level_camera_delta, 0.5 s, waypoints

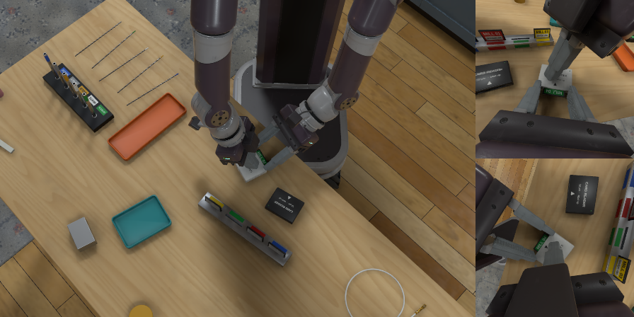R 33 1139 495, 36 93 -11, -28 -1 -96, 0. L 62 1149 519, -70 60 -38, -48 0 88, 52. Camera 1170, 0 91 41, 100 0 0

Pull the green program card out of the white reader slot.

R501508502501500500500 L500501499500500500478
